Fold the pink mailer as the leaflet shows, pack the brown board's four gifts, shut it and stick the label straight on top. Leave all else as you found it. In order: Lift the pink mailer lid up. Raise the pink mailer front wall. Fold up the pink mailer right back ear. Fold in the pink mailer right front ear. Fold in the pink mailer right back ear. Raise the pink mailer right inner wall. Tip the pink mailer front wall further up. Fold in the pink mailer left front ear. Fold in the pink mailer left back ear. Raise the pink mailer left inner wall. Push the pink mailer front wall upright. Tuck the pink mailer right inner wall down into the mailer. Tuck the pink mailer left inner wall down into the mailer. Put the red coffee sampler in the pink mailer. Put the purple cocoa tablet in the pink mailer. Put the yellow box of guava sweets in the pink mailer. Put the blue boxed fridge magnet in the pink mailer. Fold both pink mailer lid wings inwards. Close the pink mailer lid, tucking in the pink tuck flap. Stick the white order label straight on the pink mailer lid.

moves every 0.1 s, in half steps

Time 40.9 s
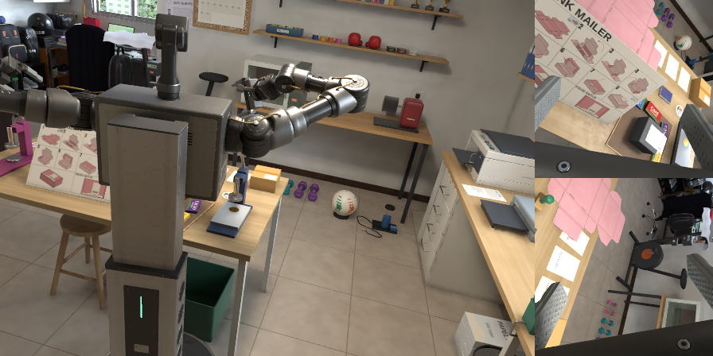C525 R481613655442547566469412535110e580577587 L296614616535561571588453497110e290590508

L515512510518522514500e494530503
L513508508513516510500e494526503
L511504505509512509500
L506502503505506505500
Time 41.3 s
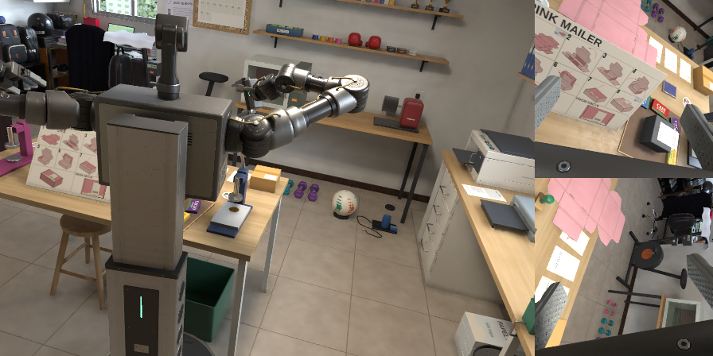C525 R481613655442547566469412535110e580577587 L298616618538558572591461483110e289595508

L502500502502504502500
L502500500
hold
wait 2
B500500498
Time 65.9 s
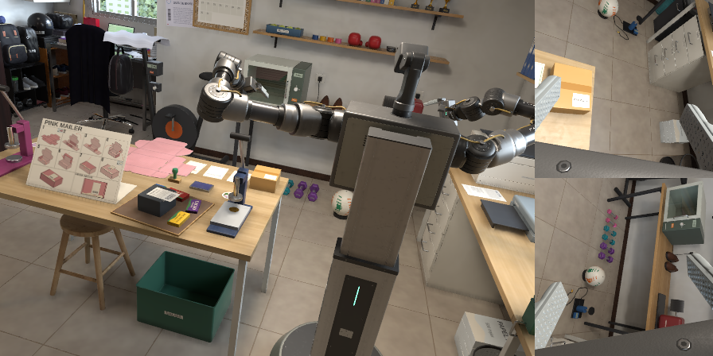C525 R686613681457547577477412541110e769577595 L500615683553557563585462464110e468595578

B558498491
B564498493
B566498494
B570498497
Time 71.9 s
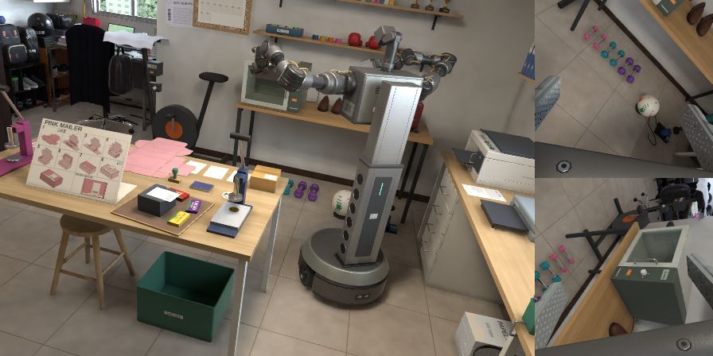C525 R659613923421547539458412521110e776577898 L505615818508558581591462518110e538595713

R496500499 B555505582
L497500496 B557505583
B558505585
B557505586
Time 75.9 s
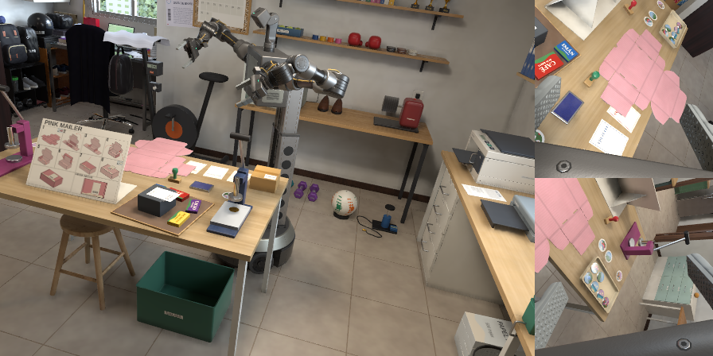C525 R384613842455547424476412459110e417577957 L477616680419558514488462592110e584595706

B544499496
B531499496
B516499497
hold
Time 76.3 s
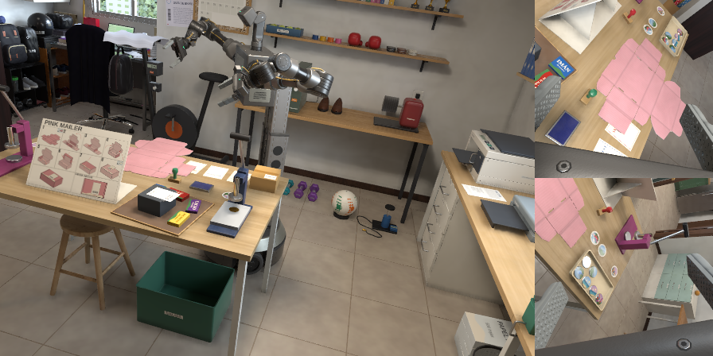C525 R369613839455547424475412459110e405577955 L460616677420558515489461592110e569595702

hold
hold
hold
hold
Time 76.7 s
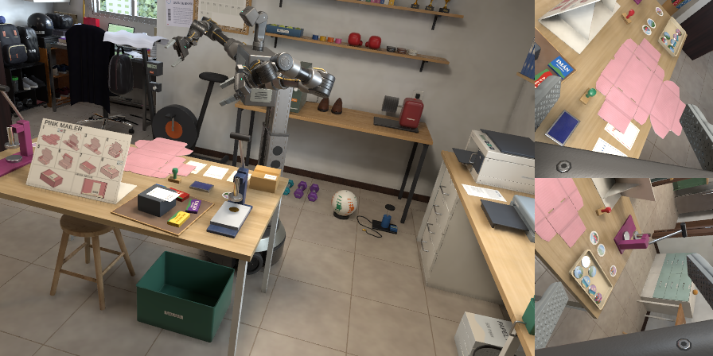C525 R371612840455547424476412460110e405577955 L462615677419557515489462592110e569595702

hold
hold
hold
hold
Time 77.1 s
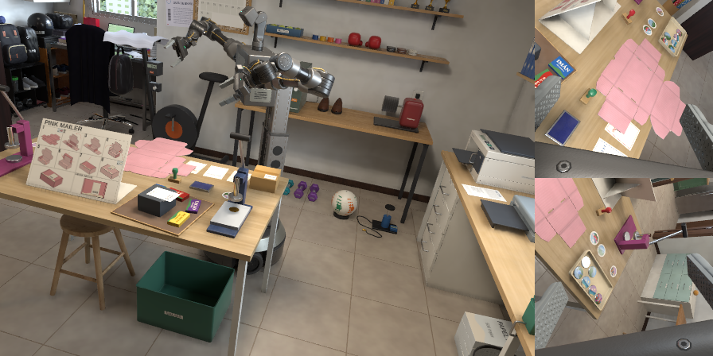C525 R371613840455547424476412460110e404577954 L462615677419557514489462592110e569595702

hold
R493546481496500501460 L470538518513498488460 B500500500
R493590461492502499460 L443576540523498477460
R489614449480506499460 L428596548529498472460
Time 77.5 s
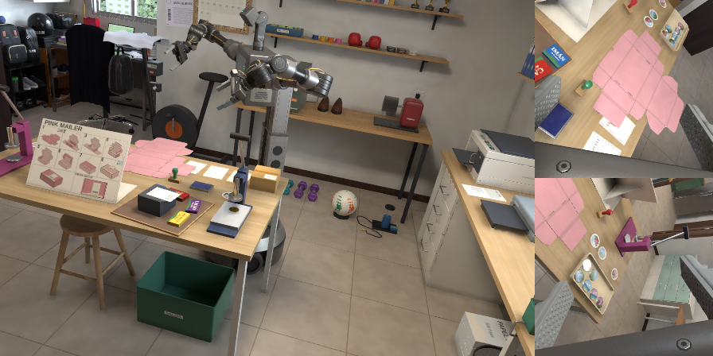C525 R371621836454545423476411462091e400583952 L457623681424562519485455588108e565595698

R487610449469510498468e455632478 L427592544527498474460
R494606456466514498500 L435586545525498475460
R499594464466514500500e485670480 L443578546521498477460e423520452
R506596467470514500500 L445578543519500479460
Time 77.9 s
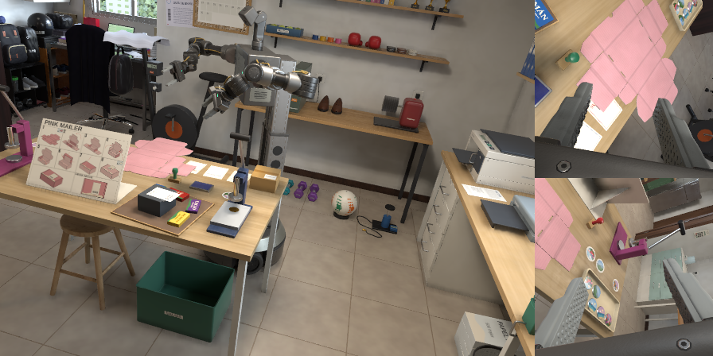C525 R369642825449528419473405484070e392613946 L443641690436571530475444579050e549597687

R510600468472514500500 L441582542519500479460
R516606468474514501500 L435588543519500477465
R525612473476516503500 L431590545517498478500
R537614477478518505500e577678438 L432594549516498480500
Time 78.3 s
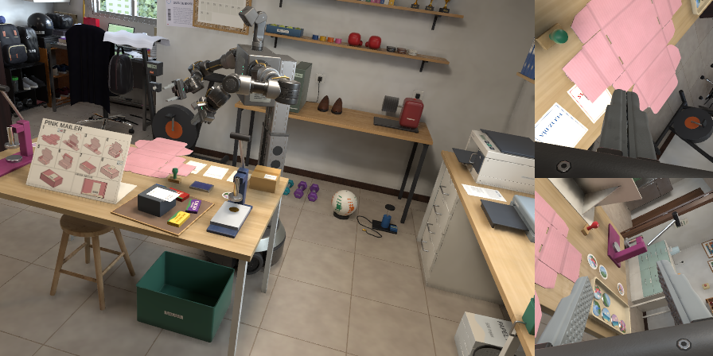C525 R372664819441515420472404503059e400651938 L430659699447575540465438570000e530604678

R550610483485520506500e585654438 L434592549514500480500
R561606486491518507500e591632442 L432594549512500480500
R565602491495518511500e596612447 L432592547508498483500
R570600495500518512500 L432594547504498485500
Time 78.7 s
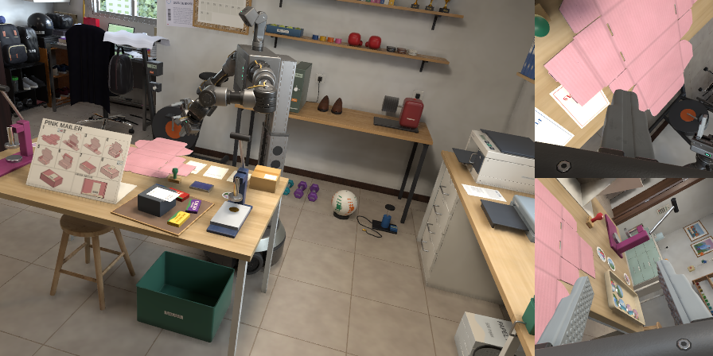C525 R384686816431506427477404514059e417679927 L415679709458578547456437565000e507614675

R574596498506516513500 L432592549502500486500
R581594500510516513500 L430592552500500486500
R579592500512516515500e612562461 L428588550498498488500
R579592500514516516500e624554464 L424586552497498490500
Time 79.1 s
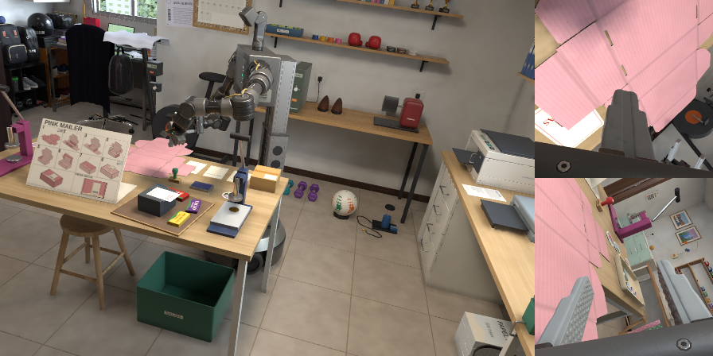C525 R400706816423502436488401510059e439694918 L401698720466581548450441564000e485627679

R579592500517514520500e633546465 L422584553495498491500
R569580501516512516500e613532467 L420582555493498491500
R538544501509506509500e560514480 L420578555493496491500
L430566548493496493500
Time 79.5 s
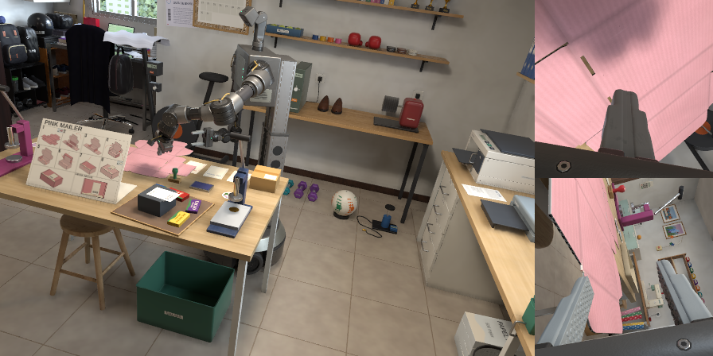C525 R413721816418500442500400500059e460701912 L385715731471585545445447565000e462637690

R498502500 L459536526
L487510506
R502498500
hold
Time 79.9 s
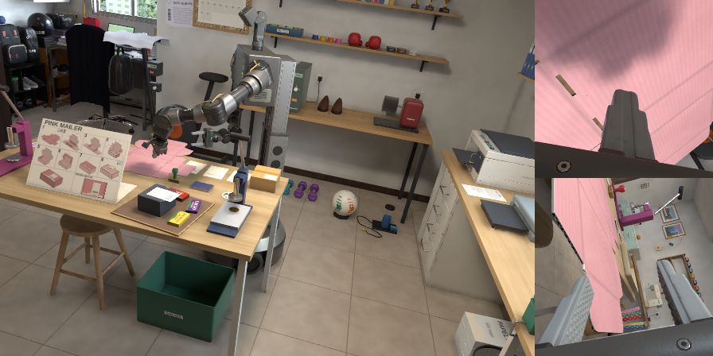C525 R413721816418500442500400501059e460700912 L379720734472586543444449565000e456640694

hold
hold
R496502501 L496498503
R498500500 L498498500
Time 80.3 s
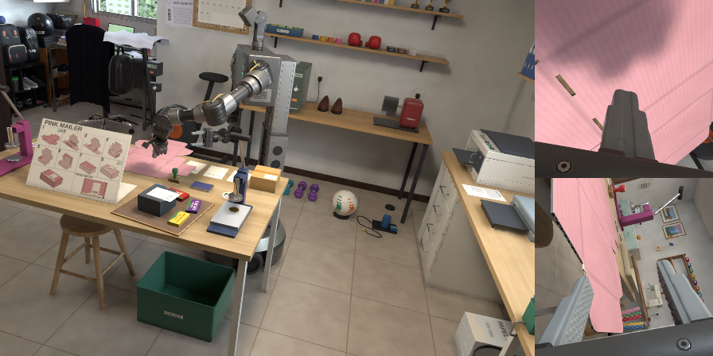C525 R412721816418500442500400501059e460700912 L379720734472586543444449565000e456640694

hold
hold
hold
R494514497502500500491 L495518509
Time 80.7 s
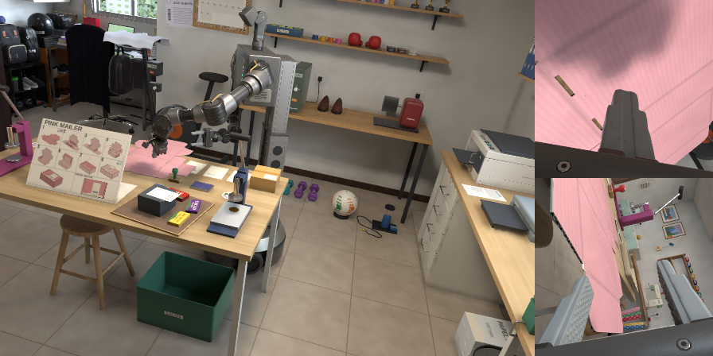C525 R412722816418500442500400500059e460700912 L379720734472586543444449565000e456640695

R489528493 L492536515
R485536492 L494548515500500498500
R485536492 L497548506
R487536492500502500500 L500540500
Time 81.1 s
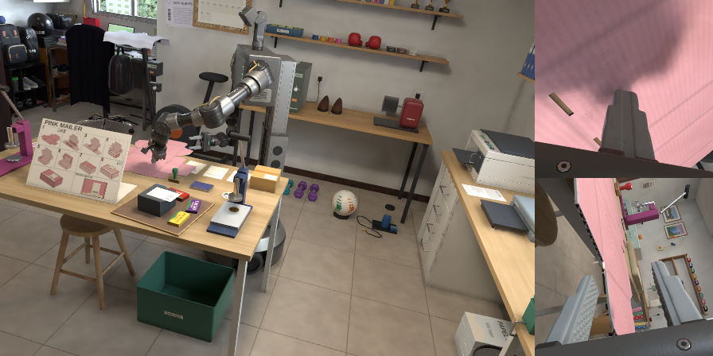C525 R409729814418500442500400500050e460701909 L378730737473586543443450565000e453644698

R489534491 L502530500
R493522495 L502520498
L502516500
hold
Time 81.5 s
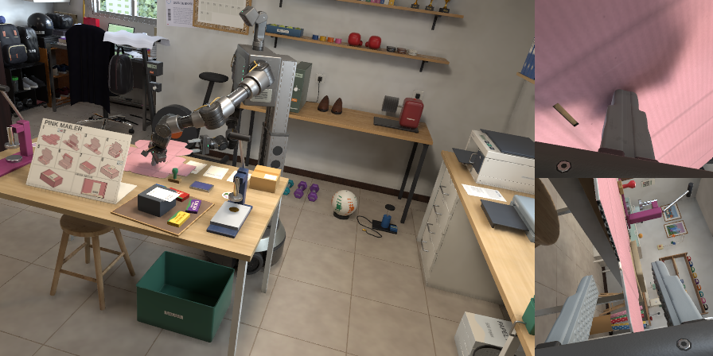C525 R408732813418500443500400500050e461701905 L378732736472586543444449565000e453646700

hold
hold
hold
hold
R498500498 L502514500498500498500
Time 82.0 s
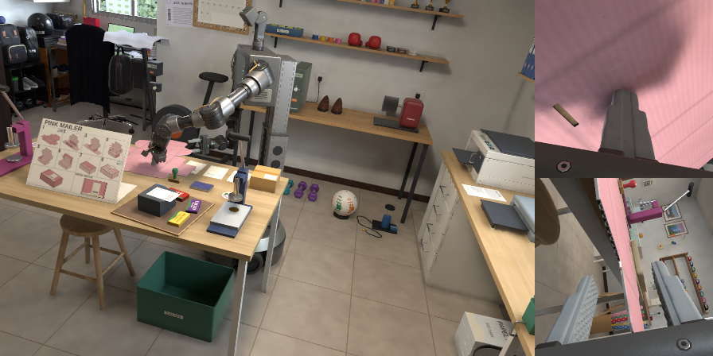C525 R408732813418500443500400500050e461701905 L378732736472586543444449565000e453646700

hold
hold
hold
R478504483500500500485
R457508467500498500475
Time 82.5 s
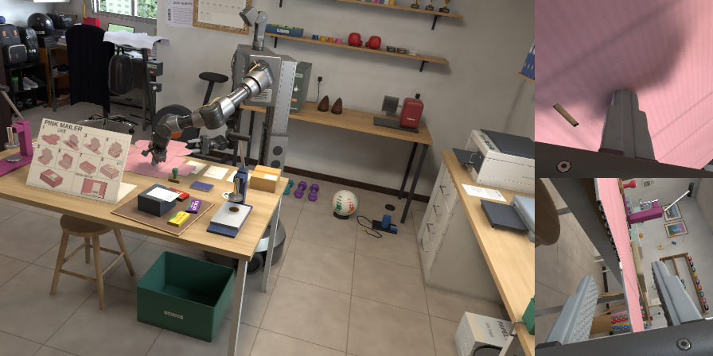C525 R407733812418500443500400500050e461702904 L378732736472586542444449565000e453646700

R449506462
R453504466500500498478
R467502476
R478500485
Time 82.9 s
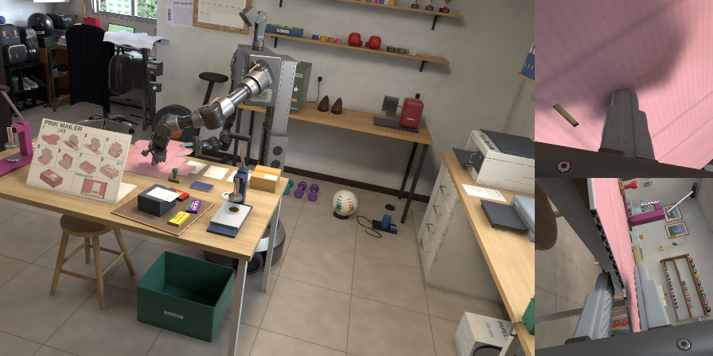C525 R398733805418500443500400500020e456701897 L378732736472586542444449565000e453646700

R489502493
hold
hold
R498500498502500500480
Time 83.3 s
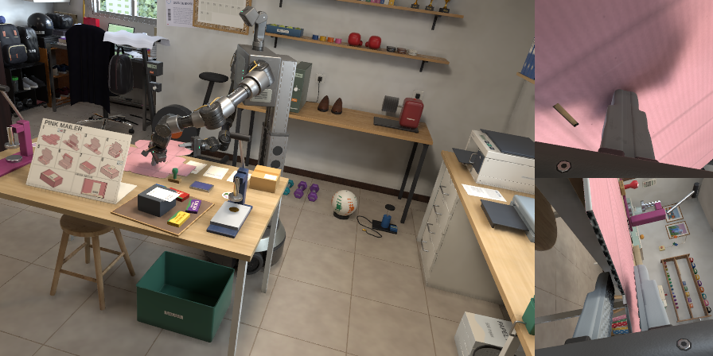C525 R397733805418500443500400500020e456701896 L378732736472586542444449565000e453646700

hold
R498502498500500500500
R500502500
hold
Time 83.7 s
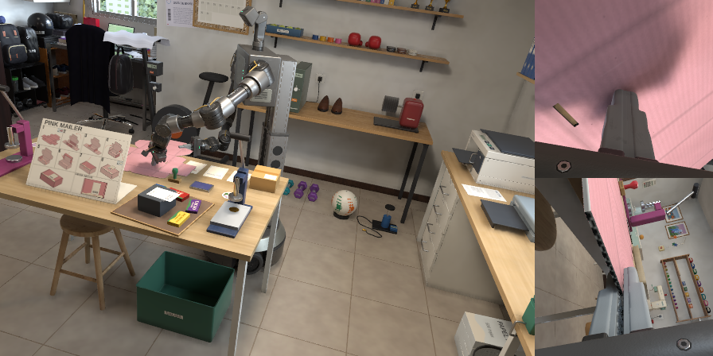C525 R397733805418500442500400500002e456701896 L378732736472586542444449565000e453646700

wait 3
L502494500
L502472498
L501436492e507460475
L502408486e510444466
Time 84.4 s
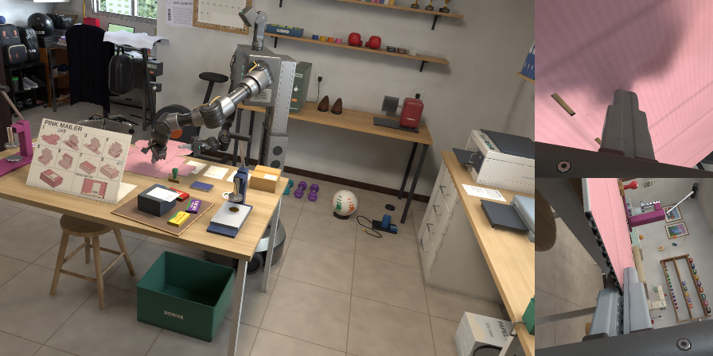C525 R396733805418500442500400500002e456701896 L378726736472586542443450565000e454642697

L504396483
R500498502500500500500 L504396483498500500500
R502488514486500504500 L504398481496500501500
R505474526471500506500 L506398481494500501500
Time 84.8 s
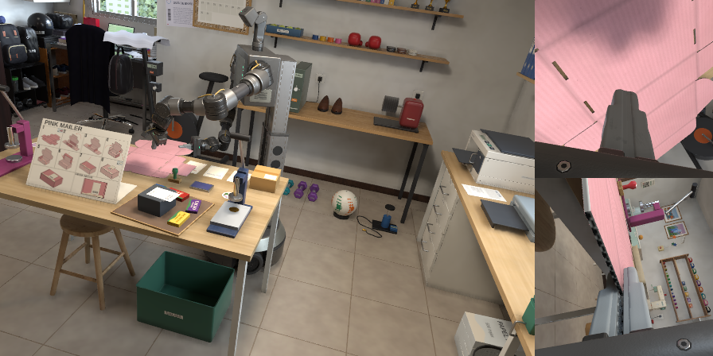C525 R397732805418498442501400503002e456701897 L379705732471587540443451566000e457631691

R508468533463500509500e514500502 L506396481496500503500
R506464533461500511500 L506396483499500504500
R506464531461500511500 L510398485501500508500
R504464532463500509500 L515402488503500510540
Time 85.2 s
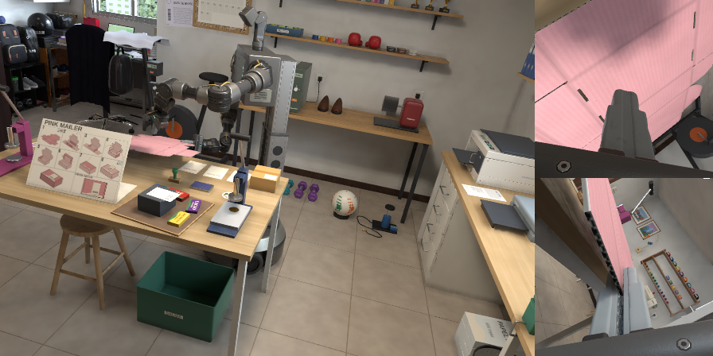C525 R398726812419478445506405530002e460702897 L380683728468587538445450567000e461620686

R504462532471492506500 L526402495508502511540
R500460530478480503500 L538404501514502514540
R490462530486470502500 L550410510518500518540
R483462526490464501500 L561420516523500519540
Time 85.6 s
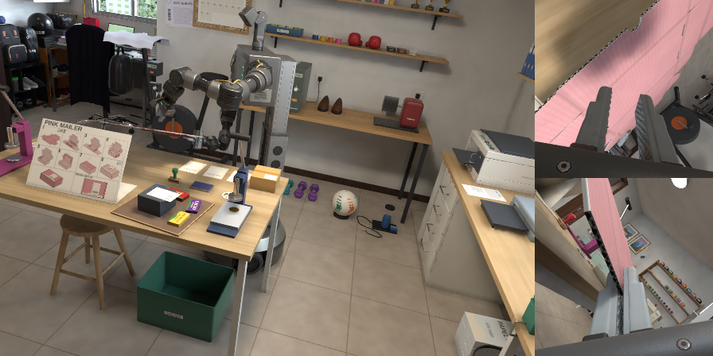C525 R398718818427467440503411545002e455701907 L387664728459579545451439562031e474615680

R479462521494462499500 L573434517529502522539
R474464518494462499500 L584450511534502526500
R472466514494464499500 L591474502538502527500
R467468510494464501500 L594498496540502529500
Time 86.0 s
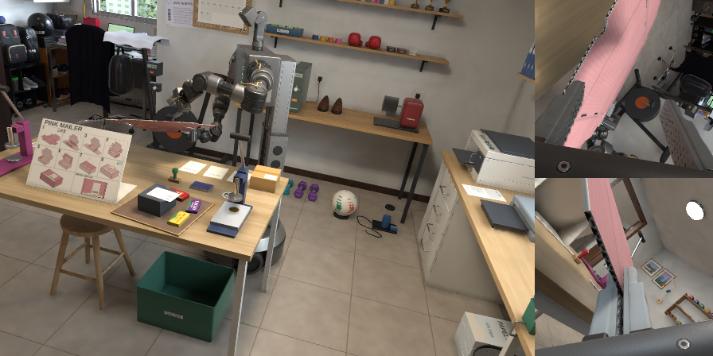C525 R392711822446465424489413548002e441693922 L404653730447560561463420547070e502614675

R465470507496464499500 L589518488540500529500
R463472507496464499500 L583528485540500529500
R461472507494462499500 L579534484540500531500
R460472505494462499500 L572534482538500529500
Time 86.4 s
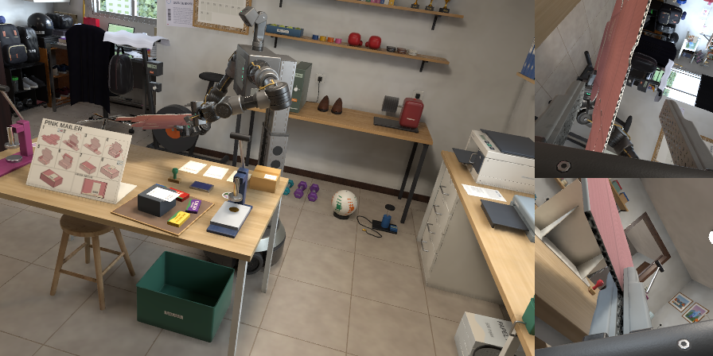C525 R385704824468462413475415546002e428686927 L421657728438529573482404522070e524608677

R460472505496464499500 L549524486525498519500
R464472503496468499500
R476482503496480499500 L502504500502500502500
hold
